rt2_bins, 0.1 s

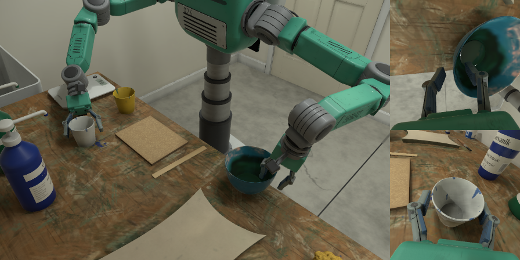R 659 113 44, 29 87 -40, 95 -32 0, 90. L 349 623 62, 9 -23 -97, 35 -91 24, 42. Base. Camera 858 952 678, -48 -62 -62, -79 61 0

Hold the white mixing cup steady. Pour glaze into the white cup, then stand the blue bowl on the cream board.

0 128 128 128 128 128 128 110 128 128 128 128 128 128 251 128 128 128
